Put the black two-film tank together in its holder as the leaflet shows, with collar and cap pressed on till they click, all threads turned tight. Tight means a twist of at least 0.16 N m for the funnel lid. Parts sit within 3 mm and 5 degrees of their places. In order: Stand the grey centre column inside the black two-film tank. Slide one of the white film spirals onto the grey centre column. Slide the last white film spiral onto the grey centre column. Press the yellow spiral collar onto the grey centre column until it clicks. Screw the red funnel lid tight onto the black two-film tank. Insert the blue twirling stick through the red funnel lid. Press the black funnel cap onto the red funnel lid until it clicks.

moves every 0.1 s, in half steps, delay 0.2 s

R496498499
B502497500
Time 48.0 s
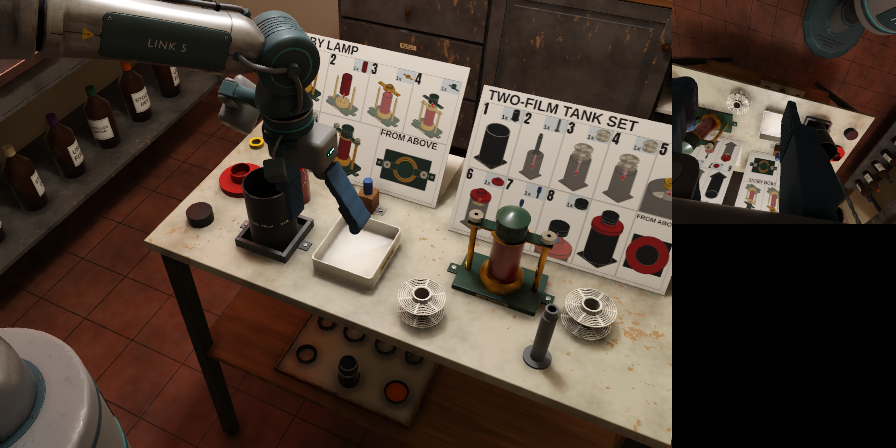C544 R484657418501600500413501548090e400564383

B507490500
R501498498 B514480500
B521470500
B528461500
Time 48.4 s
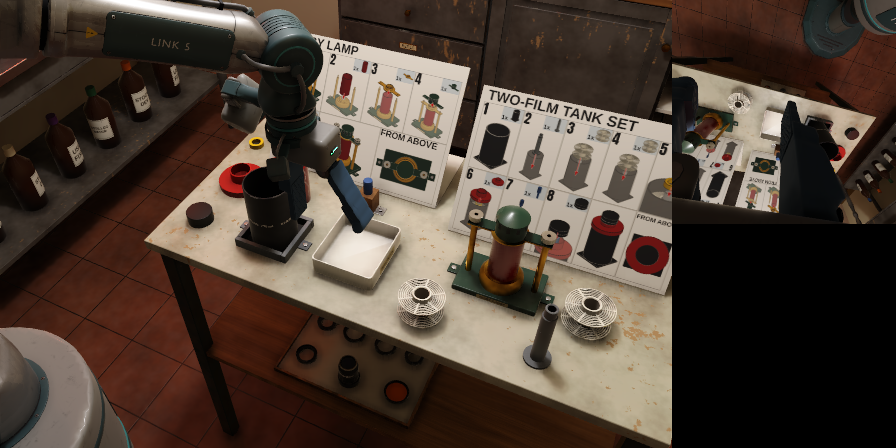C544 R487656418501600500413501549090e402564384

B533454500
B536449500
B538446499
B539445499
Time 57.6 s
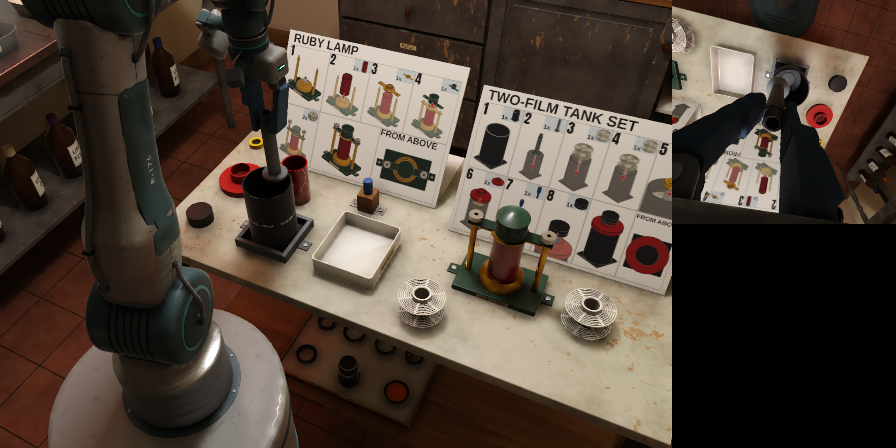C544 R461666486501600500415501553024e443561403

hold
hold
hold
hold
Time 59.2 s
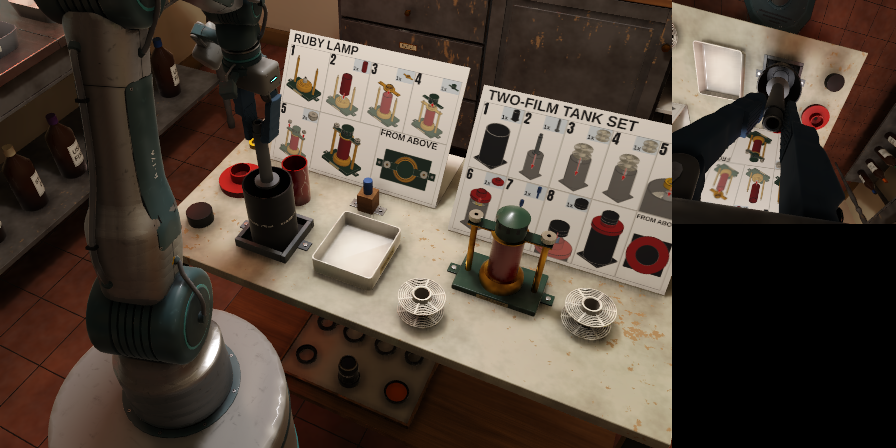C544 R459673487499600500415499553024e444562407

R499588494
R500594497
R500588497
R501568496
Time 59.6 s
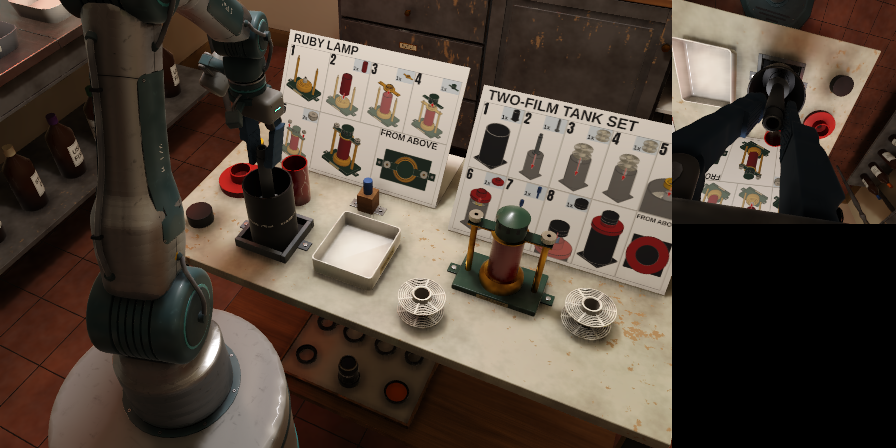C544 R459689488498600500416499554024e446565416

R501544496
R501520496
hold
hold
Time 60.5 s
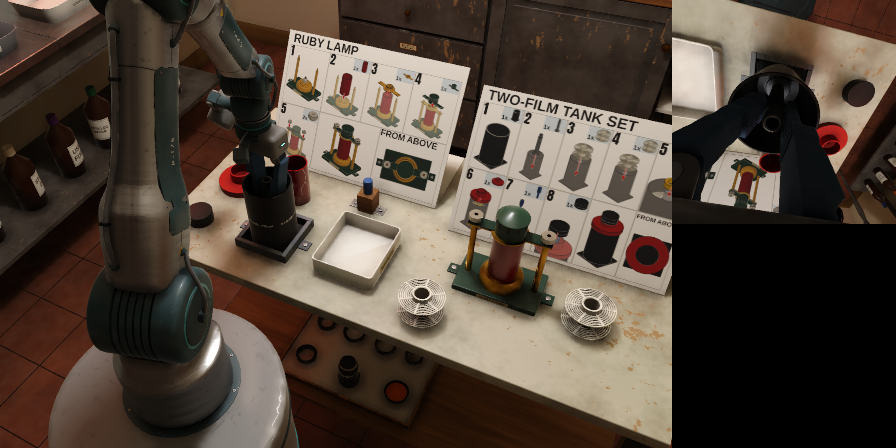C544 R459706488499600500416499554024e448570426

R501514498
hold
hold
hold
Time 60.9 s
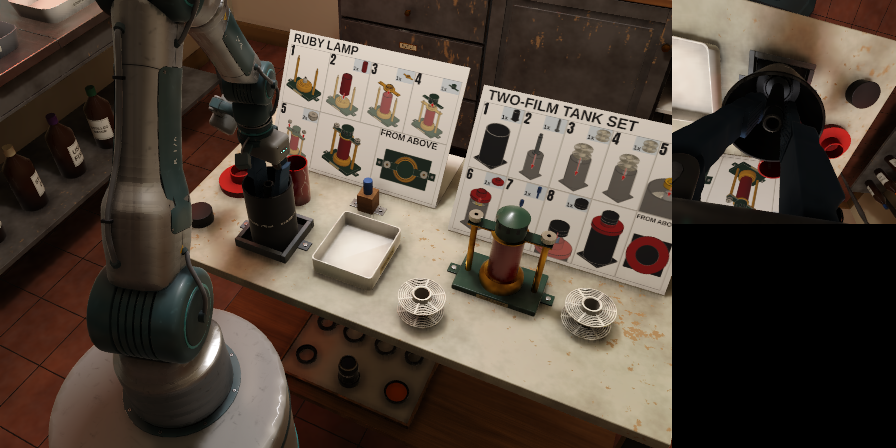C544 R459709488499600500416499554024e448572429

hold
R501498498500500500510
R500498497500500500507
hold
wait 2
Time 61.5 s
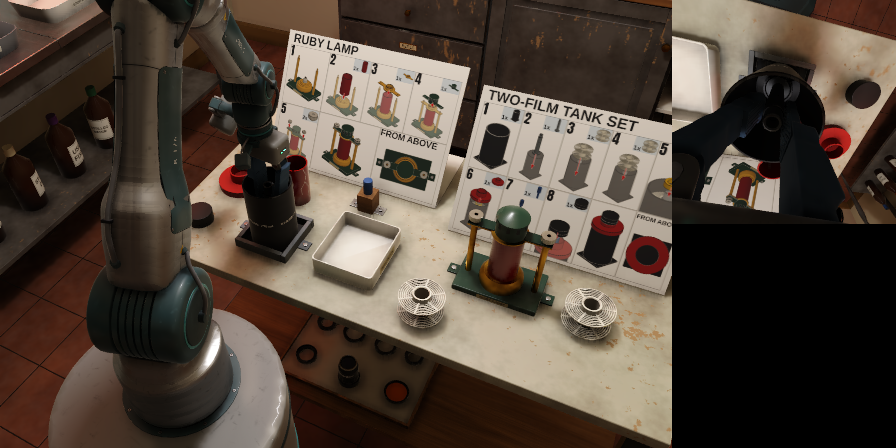C544 R459709488499600500416499554034e448572429

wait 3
R501484498
R498466499
R498440499
R500424497500500500515
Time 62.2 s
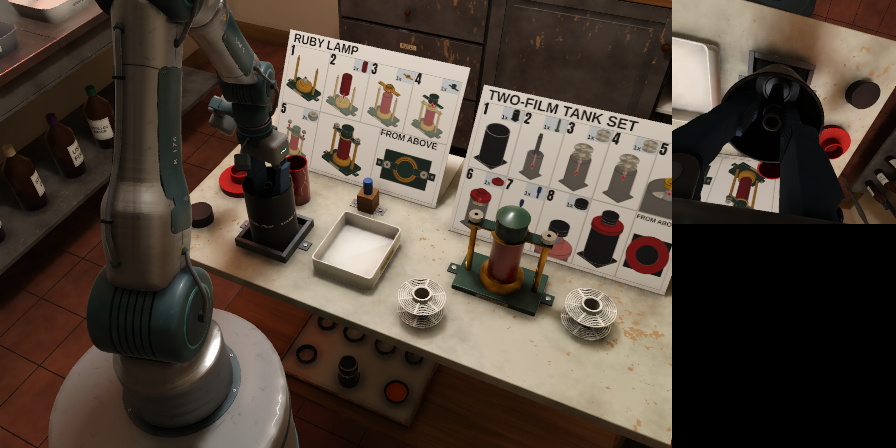C544 R459707488499600500416499554031e448571427

R505422496
R513436492500502500500
R537460482500506500500
R563482471500510500500
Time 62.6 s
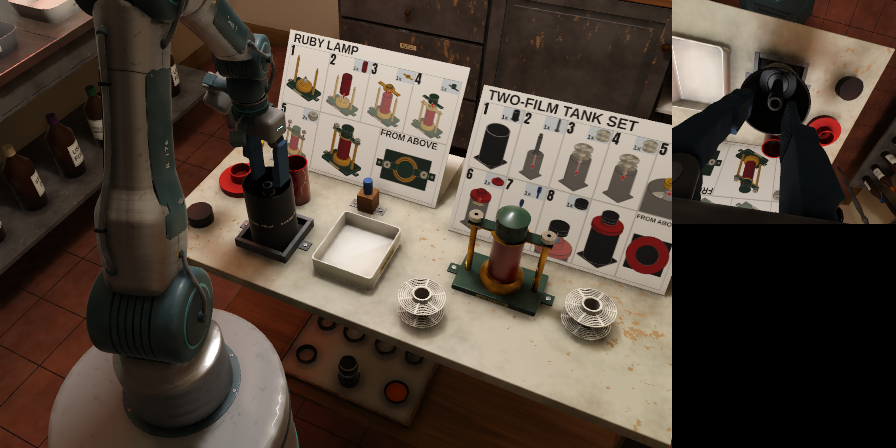C544 R460693488499600501416499554046e446566417

R585504460502514501500
R596516455502516501500
R598524452500516500500
R598526449500516500500
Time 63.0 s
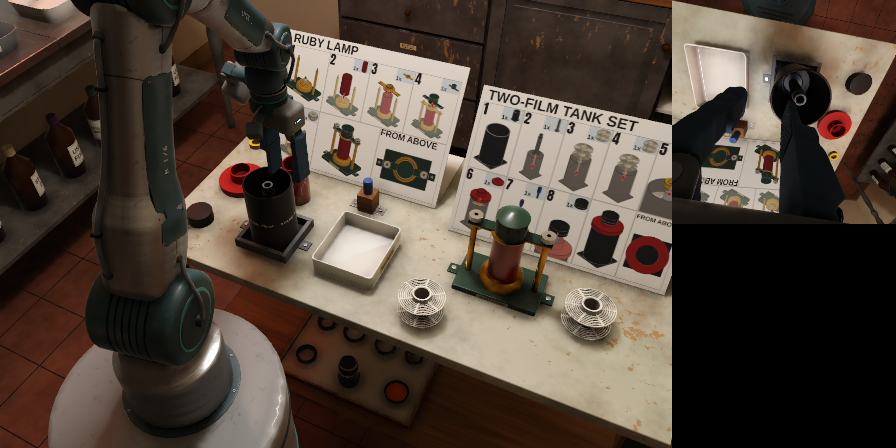C544 R471690483498600501419498559046e450565413

R594528447500518500500
R593528441501518498500
R591528437500518497500
R587526434500516497500
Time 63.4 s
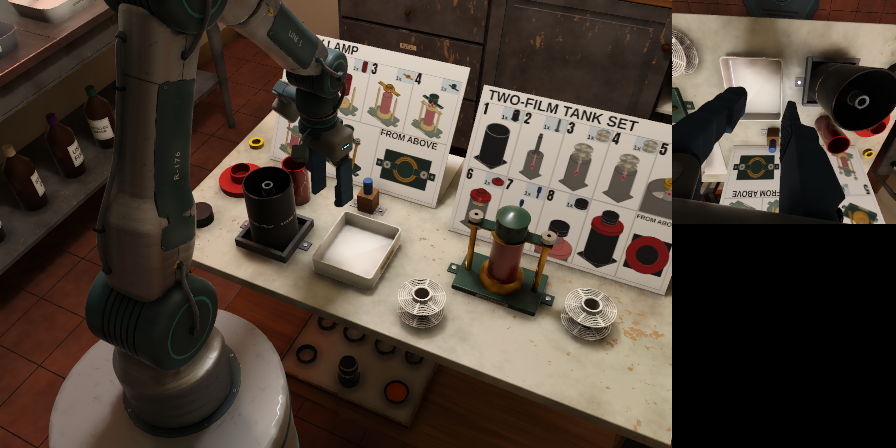C544 R494697471497600502428496570046e461566412

R583526432500516497500
R581528428500516500500
R579528424500518500500
R576530424500518497500
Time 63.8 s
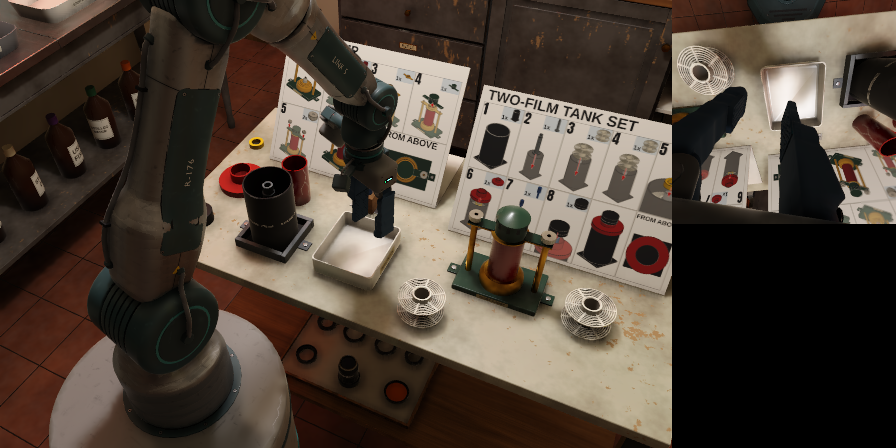C544 R512702457497600503437496578046e470568409

R569536431500516497500
R559542441500512497500
R538540461500508497500
R518534478
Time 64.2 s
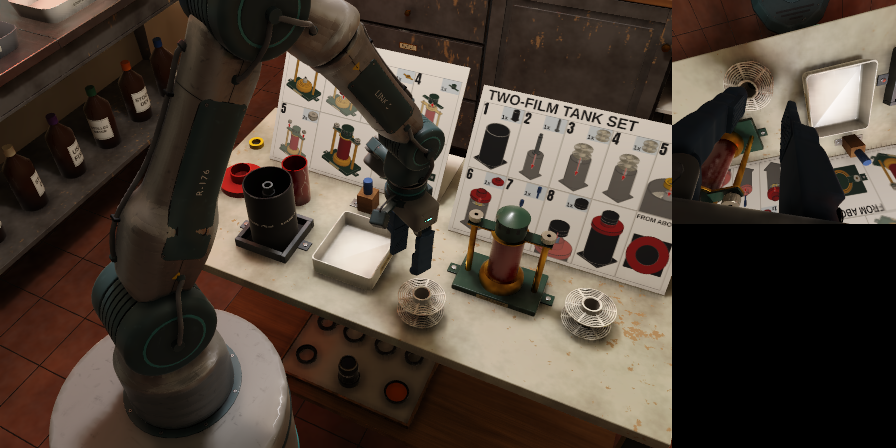C544 R525709444497600504446495584046e479571407

R503520492
hold
hold
hold
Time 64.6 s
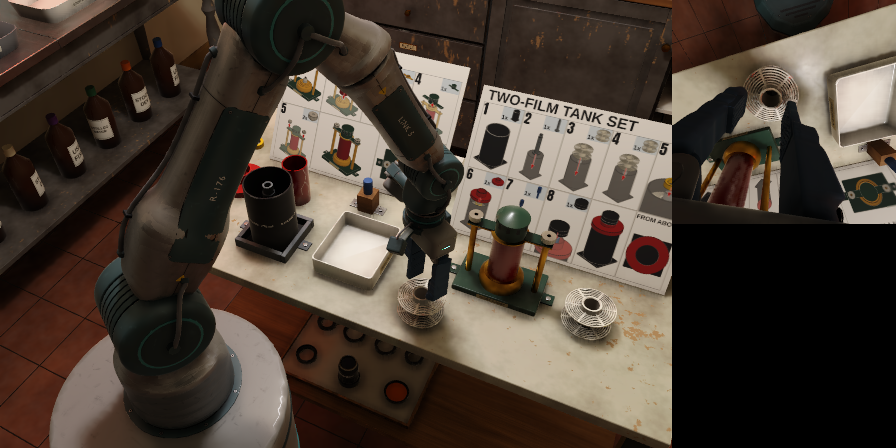C544 R531716438498600504449495586046e486574407

hold
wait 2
R496498502
hold
hold
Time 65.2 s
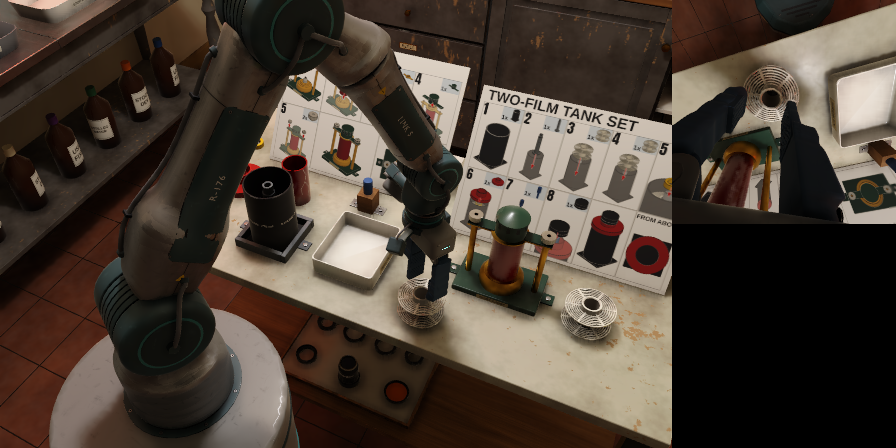C544 R531716438498600504449496586046e485574407

hold
R497512498499502502500
R495528497
R497534498
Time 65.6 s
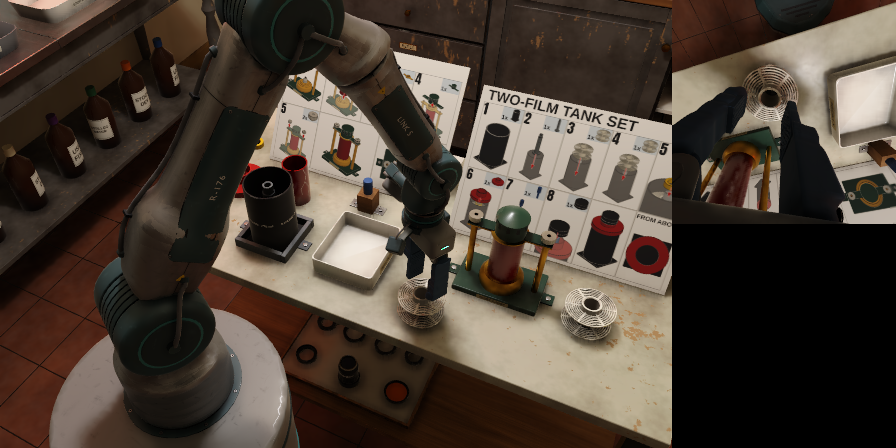C544 R531716439498600504449496586046e485574407

R497528498
R497520498
R497514498
hold
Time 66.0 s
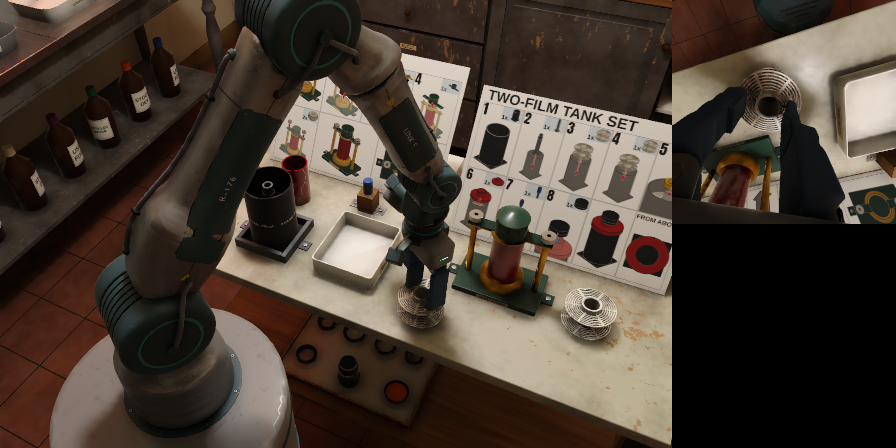C544 R531723438497600503450496586046e490578410

hold
hold
R497502498500500500460
R497502498500500500460
R497502498500500500460
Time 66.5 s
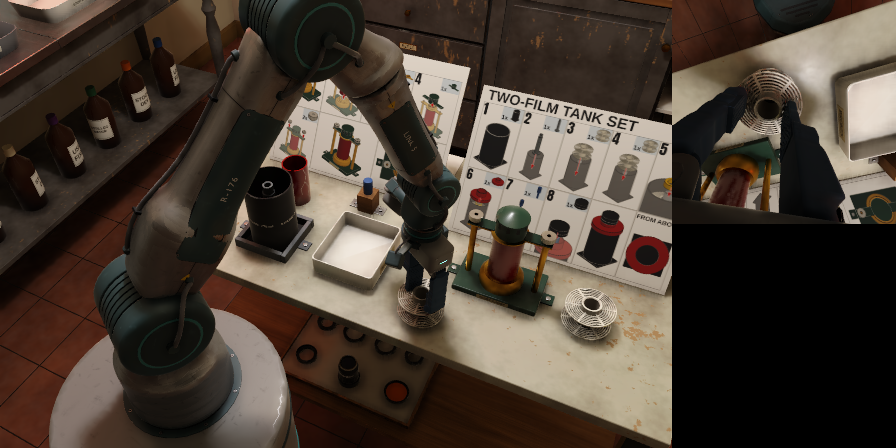C544 R531724438498600504450496586046e491579410

R497502498500500500465
hold
hold
hold
hold
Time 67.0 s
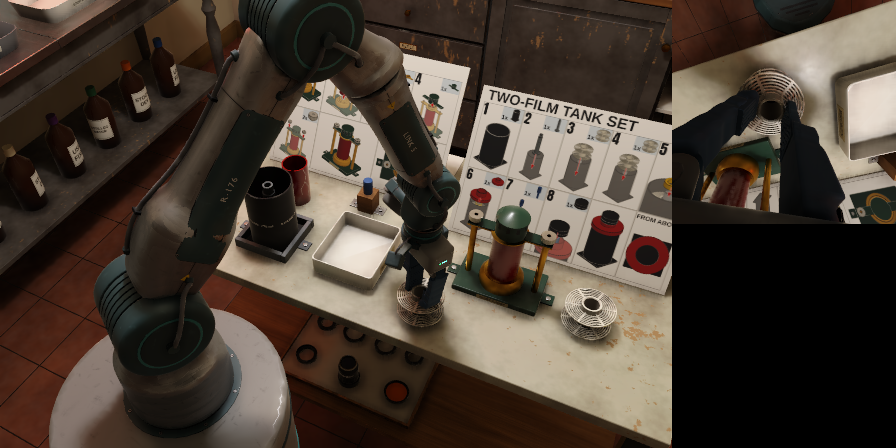C544 R531724438498600504450495586032e491578410

R497482500
R494462501
R485434507
R471416516
R455410532
R441416541499502502500
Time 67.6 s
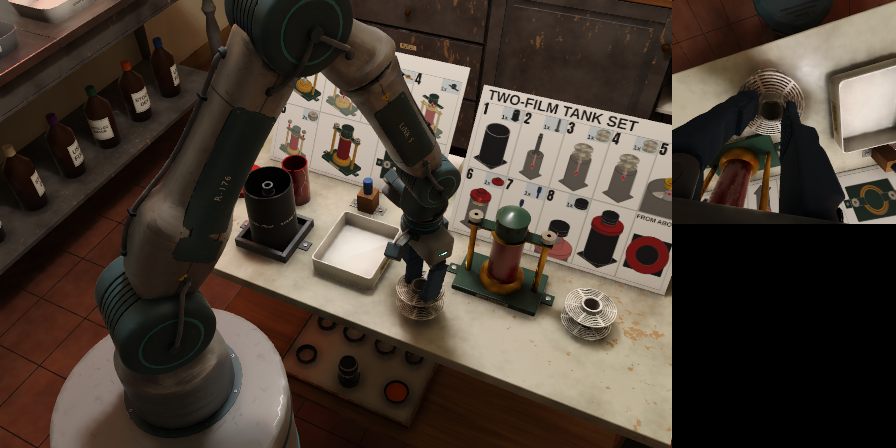C544 R529715439498600504450496586032e482572406

R428426549500502503500
R423434553
R418442557
R417448558
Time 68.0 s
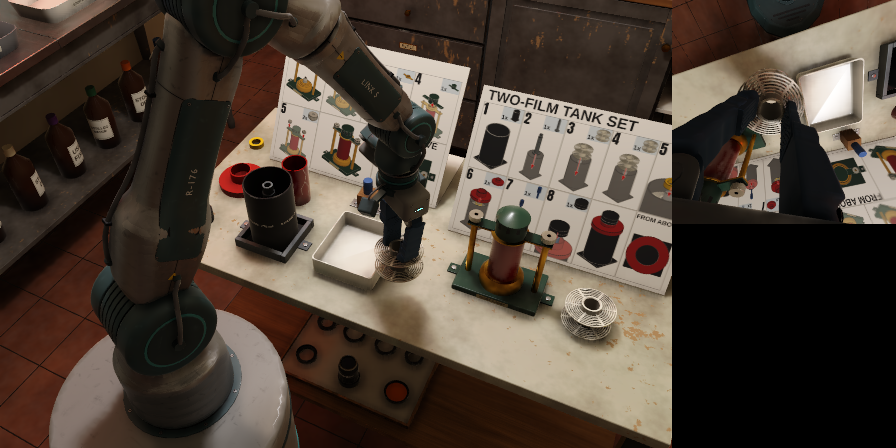C544 R517699448498600504451496587032e466565403

R413452560502502501500
R411454562503502502500
R411456562503502502500
R413458560502502504500
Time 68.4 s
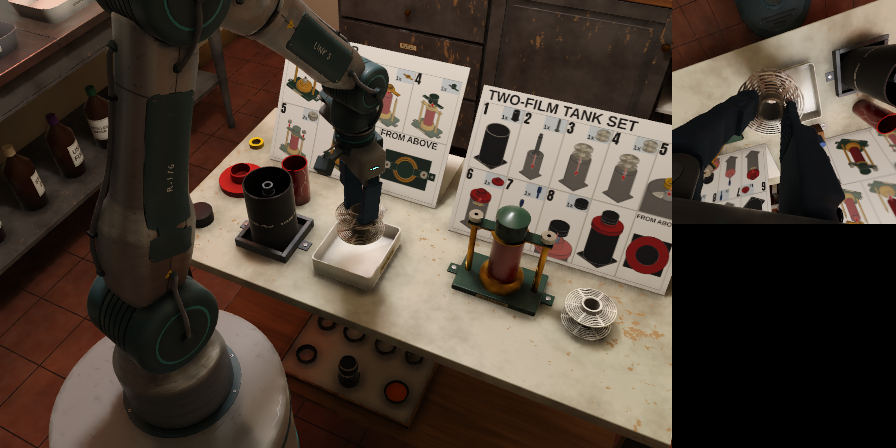C544 R500688461498600504452496587032e455562401

R411460562
R410462564
R410470564502502501500
R410478564503502502500
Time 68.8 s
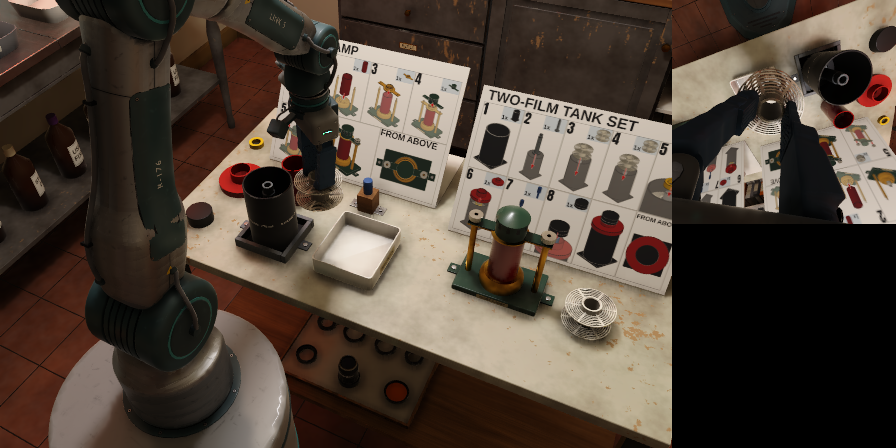C544 R482680474497600505452495588032e449561402

R418500557
R432518547
R456532530
R478534514
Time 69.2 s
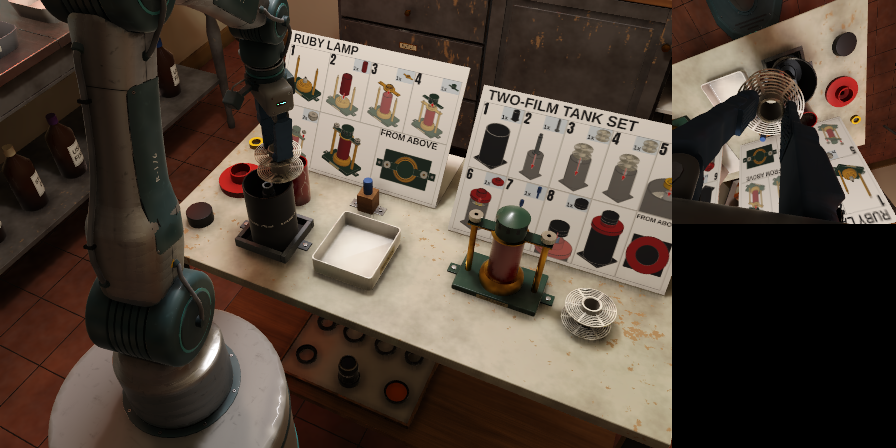C544 R464677487497600505453494588032e445562407

R494522501502502501500
hold
R501498498
hold
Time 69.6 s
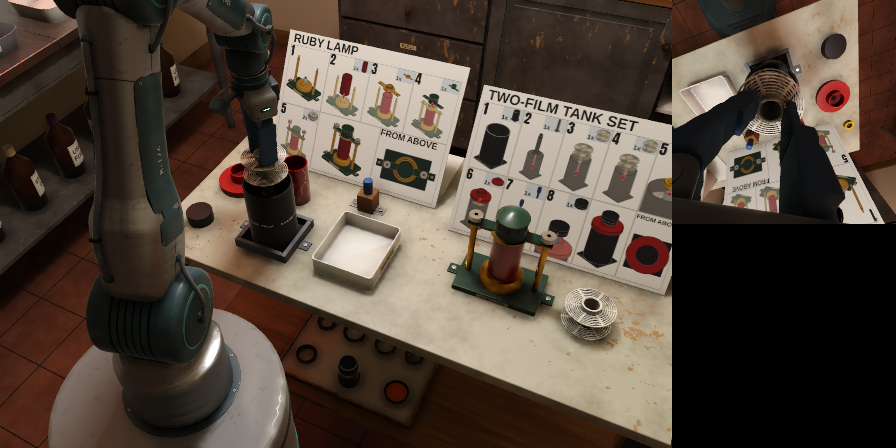C544 R460683490497600506454493588032e445564411

hold
hold
hold
hold
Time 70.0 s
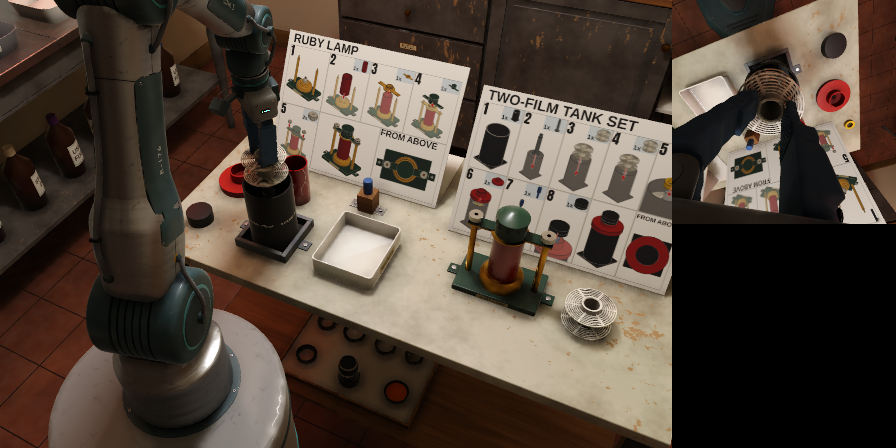C544 R460683490497600506454493589032e445564411

hold
R502498494
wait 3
R500508497502500504500
R500520497504498505500
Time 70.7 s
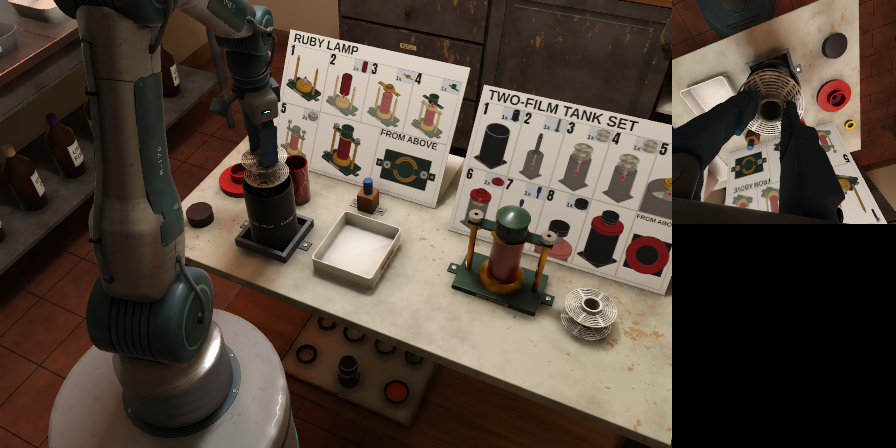C544 R460683490497600506454493589032e446563411

R501530496
R500536497
R498544496
R498552496
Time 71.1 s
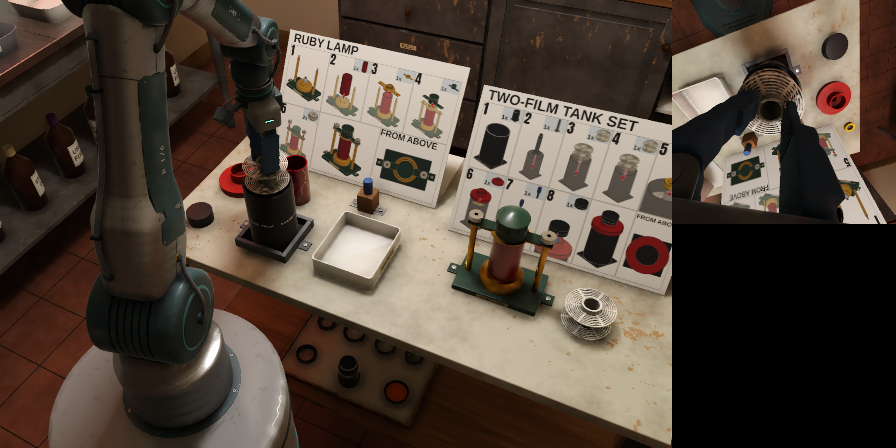C544 R460688490494600508453491588032e447564413

R500560497
R501566496
R500562497
R501556496
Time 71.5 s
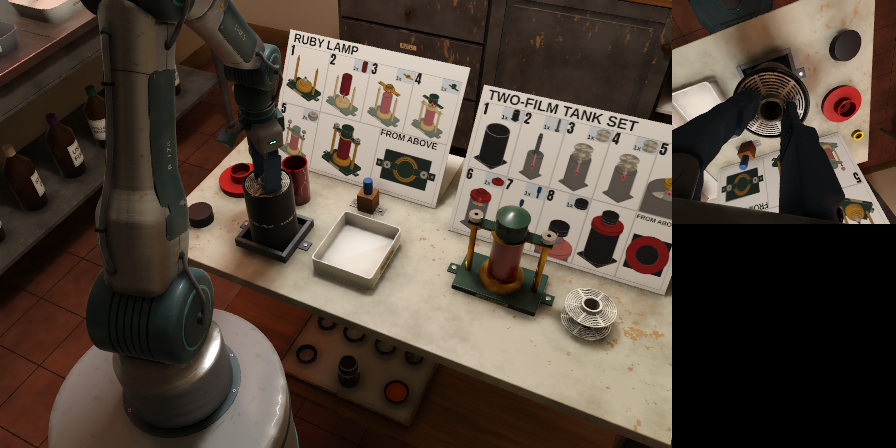C544 R460702490494600507453491588032e449569422

R501548496497500498500
R500544497492500497500
R498544499491500496500
R500544497491500496500
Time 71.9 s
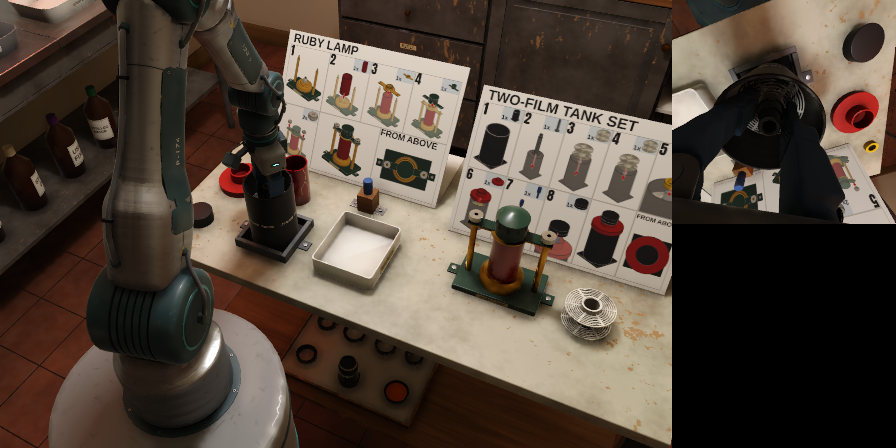C544 R460713490495600505453493588032e450573431

R501534496
R501520496
R501508496
hold
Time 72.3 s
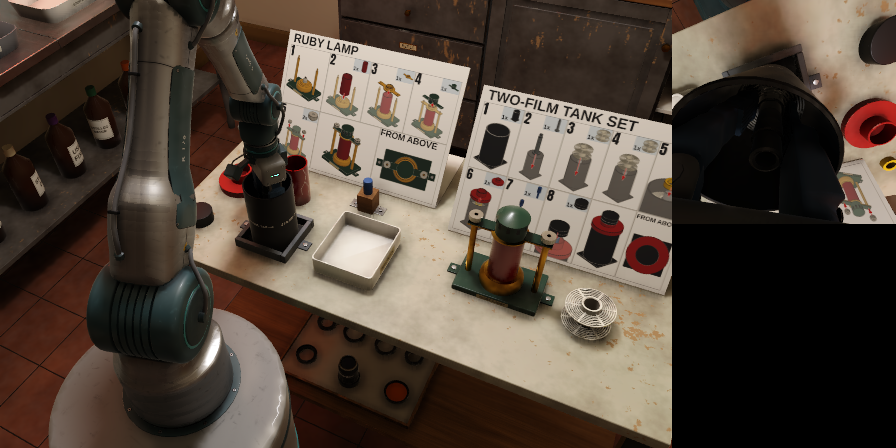C544 R460721490497600501453498588032e451578437

hold
R501498498
hold
hold
hold
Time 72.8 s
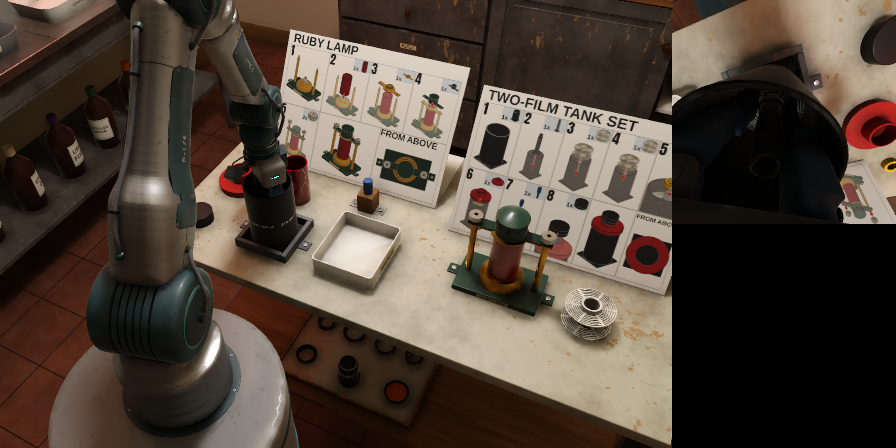C544 R460721490497600501453498588032e451578438

R500498497500500500510
R500498497500500500503
hold
hold
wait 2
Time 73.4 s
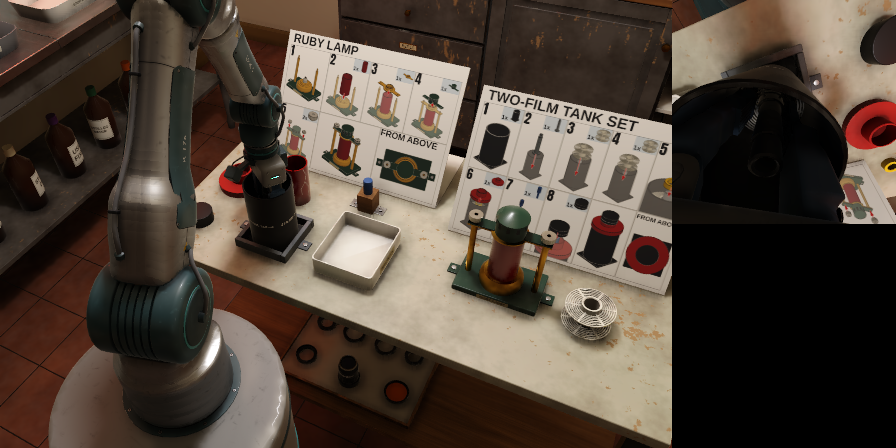C544 R460721490497600501453498588035e451578438

R501484498
R501466498
R501436498
R501414498
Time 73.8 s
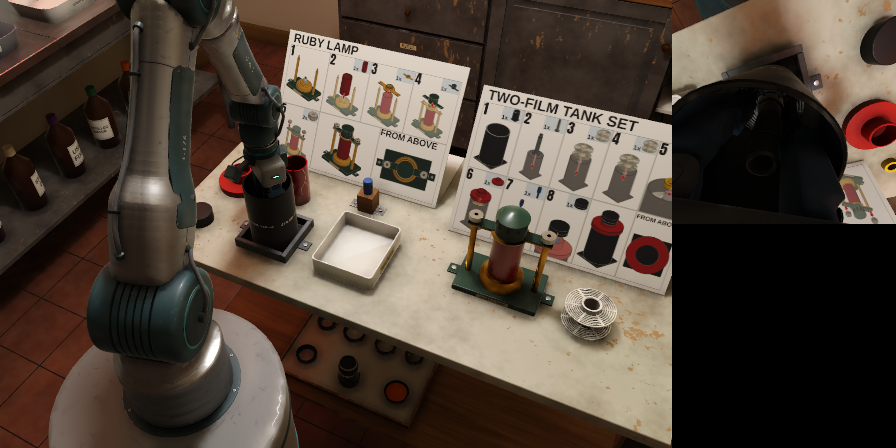C544 R460721490497600501453498588035e450578437

R501398498
R502396497500500500511
R511408495
R523426492498502499500
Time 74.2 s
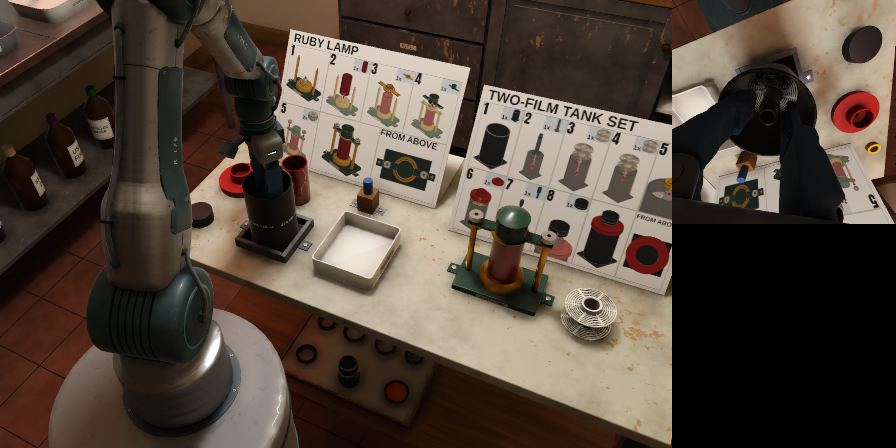C544 R460702490497600501453498588035e448568422

R551448480500506500500
R579462468500510500500
R599476458500512500500
R606482458500510500500
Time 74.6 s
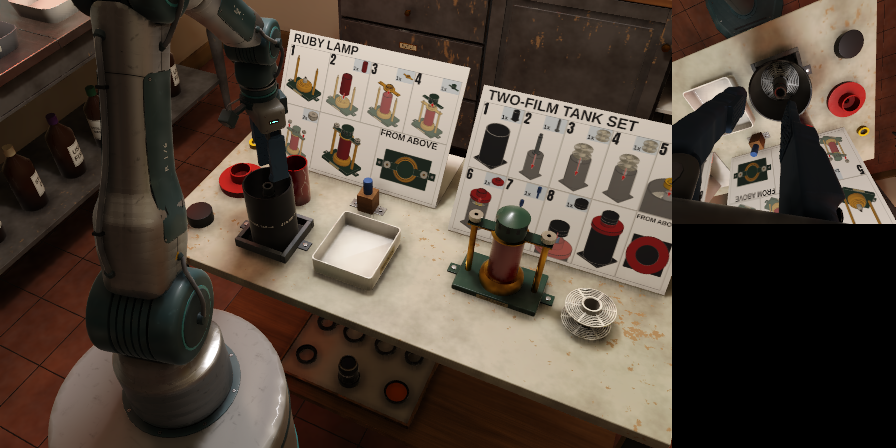C544 R465689488498600501455498589046e448565415

R607488456500510500500
R607488456501512498500
R607488456501512498500
R607488456501512498500
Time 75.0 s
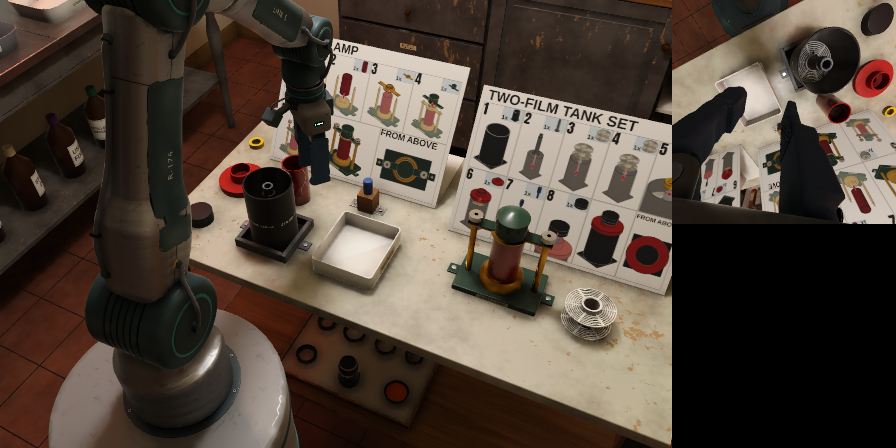C544 R489685478497600502463497593046e456564409

R606488458500512497500
R606488458500512497500
R606488458500512497500
R607490456501512498500
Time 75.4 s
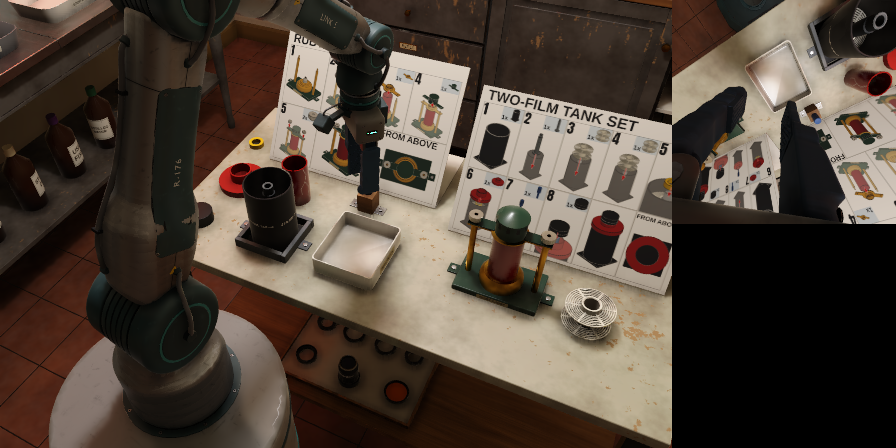C544 R511682469497600503471496596046e464565407

R606490458501512498500
R606488458501512498500
R606488458500512497500
R606488458500512497500
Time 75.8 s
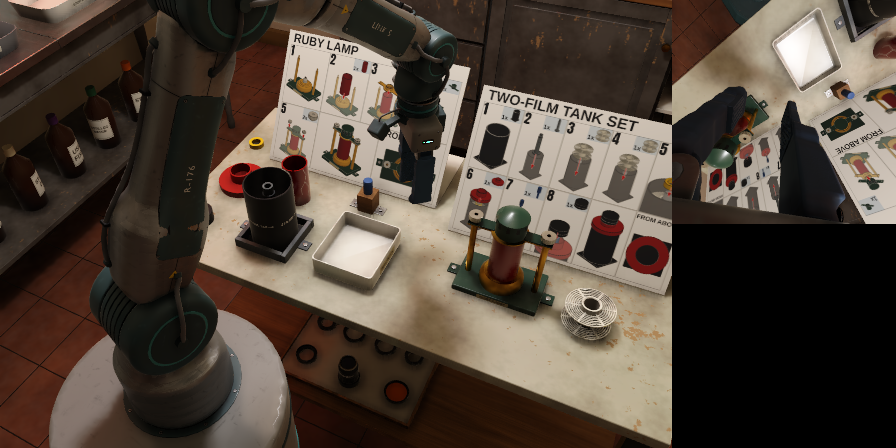C544 R531680461497600505479495598046e471567406

R605488460500510497500
R603488458501512498500
R603490458501512498500
R606490458501512498500
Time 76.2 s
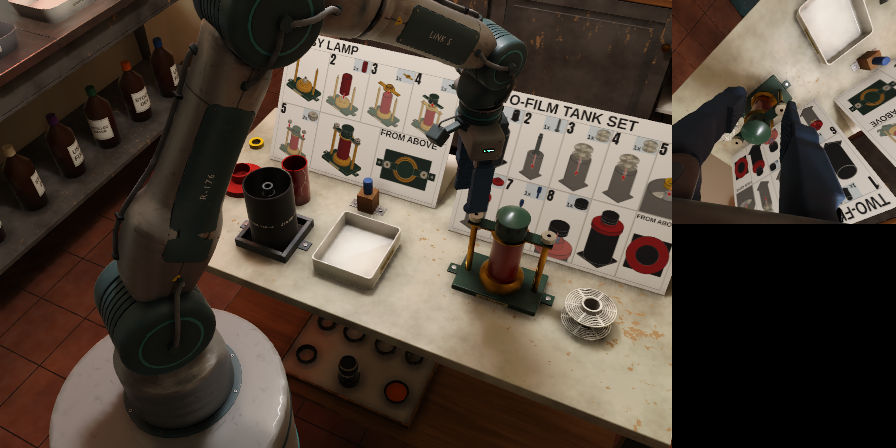C544 R554678452498600505487495599046e482572405

R605496460500510497500
R603506458500512497500
R601522459500512497500
R597536461501510498500
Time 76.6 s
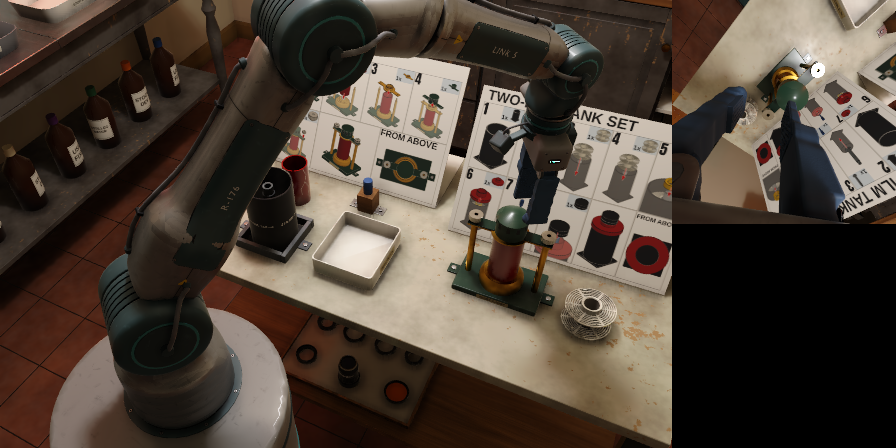C544 R576676443498600506495494600046e496579403

R586556466501510498500
R573574471501508498500
R553592477500506497500
R539600484501504496500
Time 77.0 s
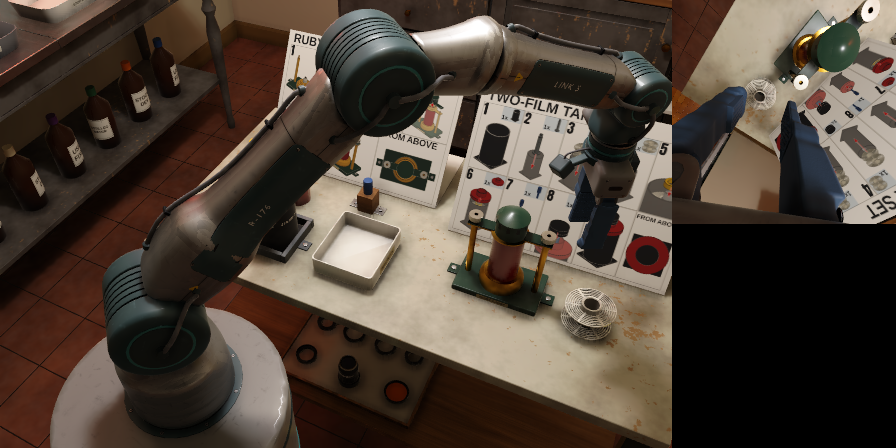C544 R599686434498600507504494600046e514596402

R523602489501504496500
R510594493
R501574498
R497550500
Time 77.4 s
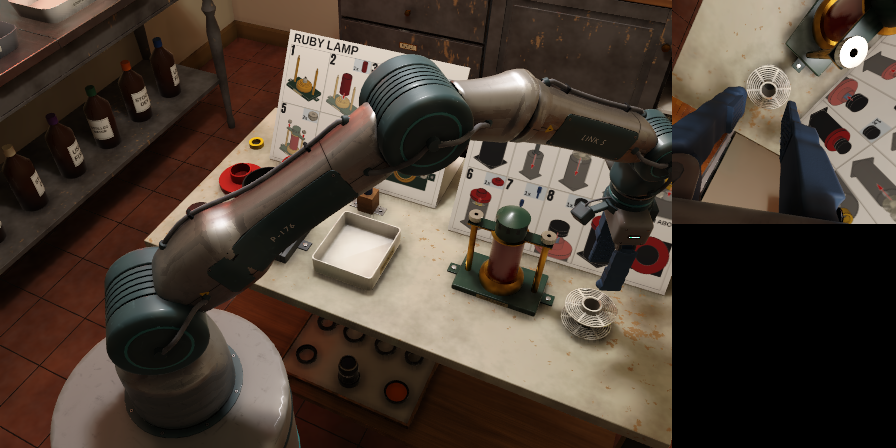C544 R607707431500600507507493600046e523608402

R496522499
hold
R497496500500500500500
hold
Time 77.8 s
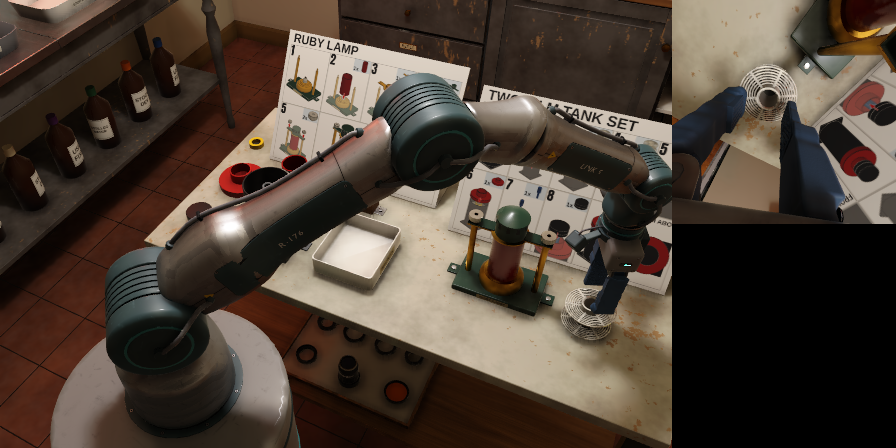C544 R607716431500600507507493600046e524611403

hold
hold
R497496498
hold
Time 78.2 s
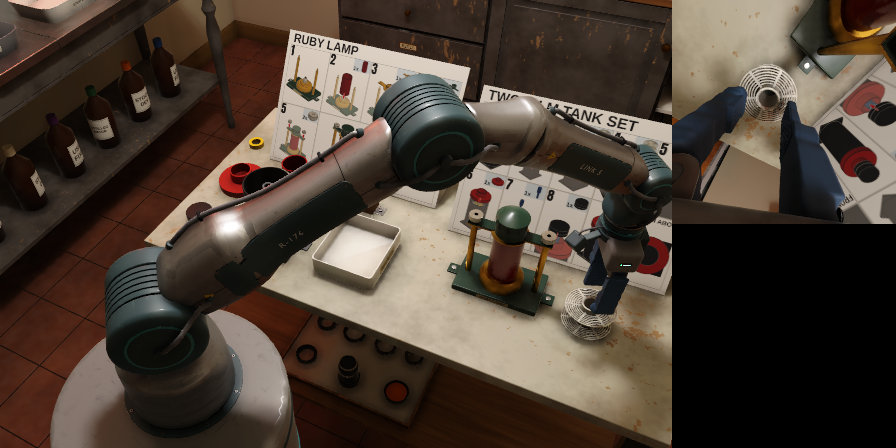C544 R607716431500600507507493600046e524611403

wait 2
R494496501
hold
R494496501
R496496499
hold
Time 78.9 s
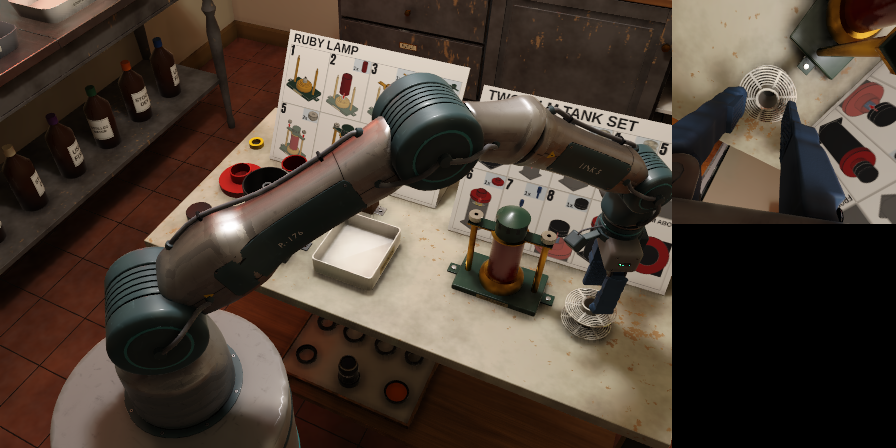C544 R607716431500600507507493600046e524611403

hold
R496510495
R495524494
R495530494
R496526495
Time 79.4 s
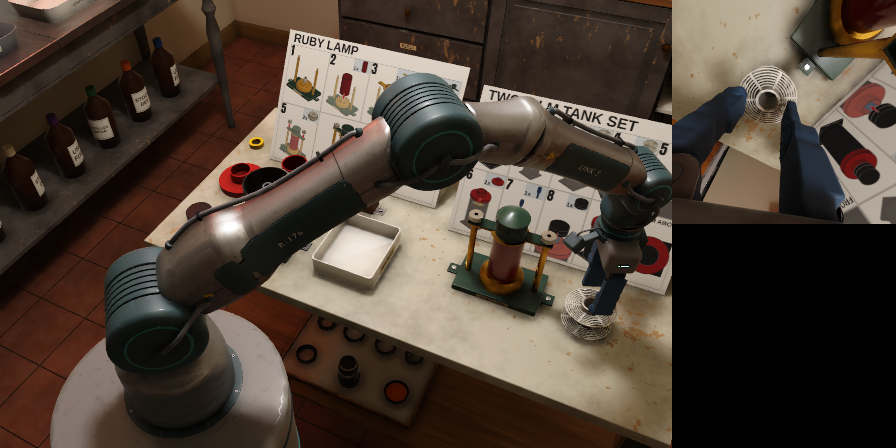C544 R606719430500600507507493600046e525612403

R495520497
R497512498
R497504500
hold
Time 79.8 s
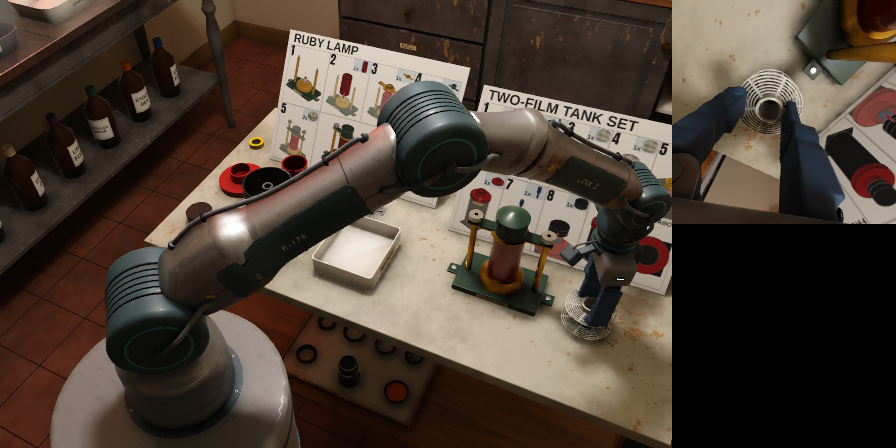C544 R606724430500600507507493600046e526613403

R498500499501500498460
R498500499500500500490
R498500499500500500490
R497500500500500500460
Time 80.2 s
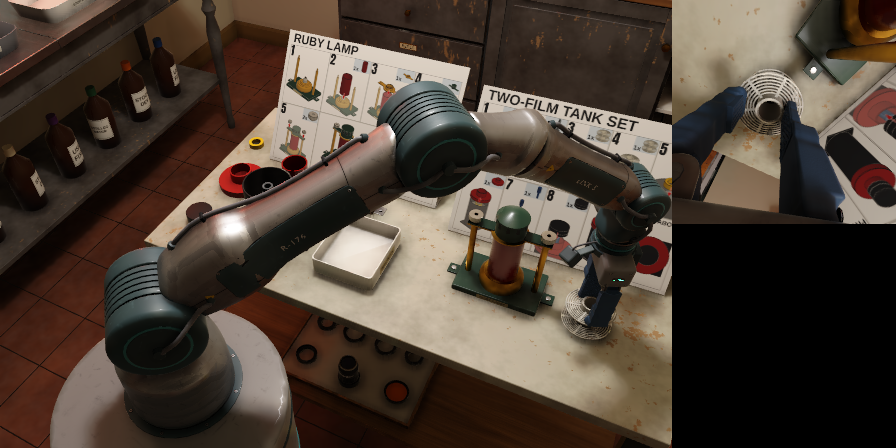C544 R606724430500600507507493599044e526614403

R496500499500500500467
hold
hold
hold
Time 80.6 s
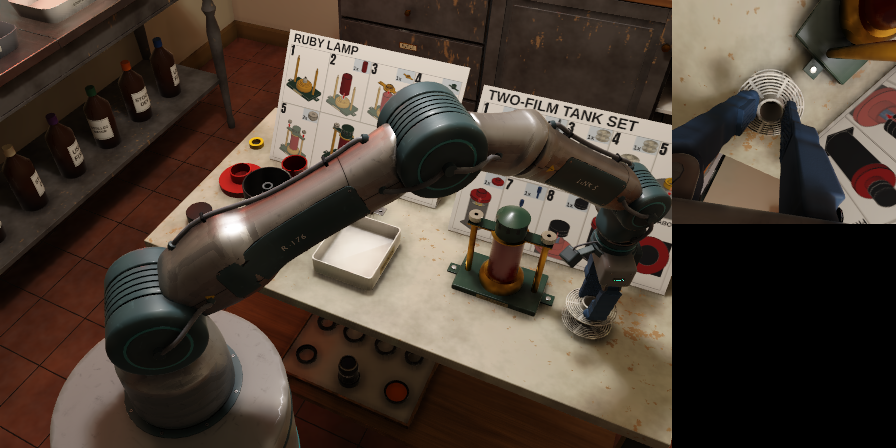C544 R606724430500600507507493599032e526614403

R496480499
R496458499
R498426499
R497408498
R497390500
R494386501
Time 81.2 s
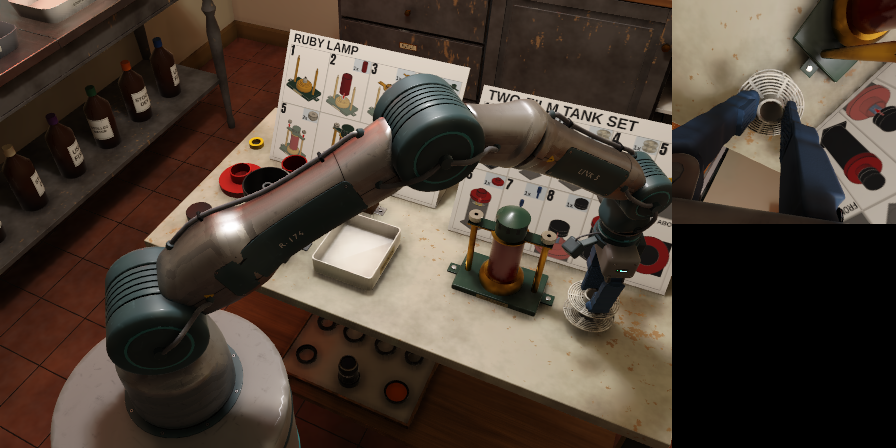C544 R606717430500600507507493600032e524610402

R490384503500498500500
R481386506500496500500
R466390510500492500500
R452396515499488502500
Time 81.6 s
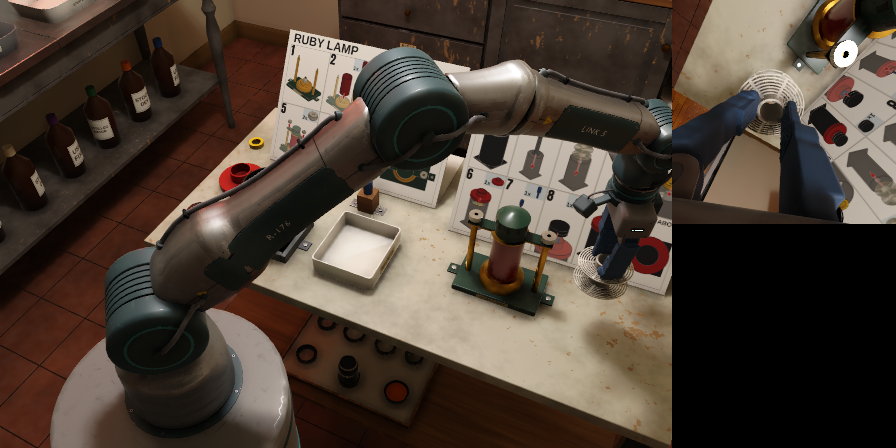C544 R606694430501600507507493600032e518600401

R435408522499482502500
R420422529502478501500
R405444533502474501500
R397460534502472501500
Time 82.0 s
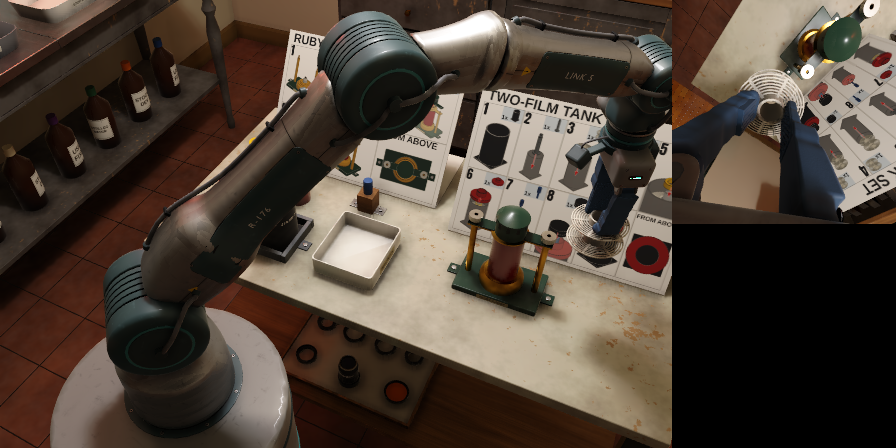C544 R595671434500600507496493600032e504585401

R393480536500472503500
R392492538500472503500
R390502540499470502500
R389506539500470500500
